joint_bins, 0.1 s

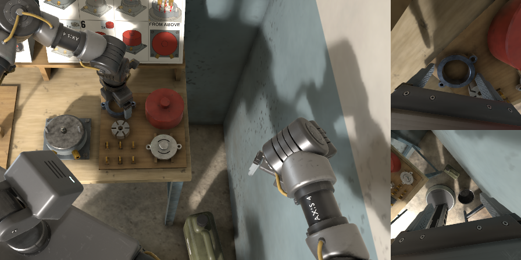R joints -16 140 35 117 -72 46 147, 402 -374 341, 0 0 -100, 0 -100 0, 110. L joints 106 13 -127 95 -56 12 -34, 540 145 26, 0 0 -100, -41 -91 0, 98. Torso joints 651. Camera 18 -257 1210, 43 11 -90, 44 -89 10

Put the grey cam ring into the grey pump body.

128 128 128 128 128 128 128 255 127 128 128 128 128 127 128 227 128
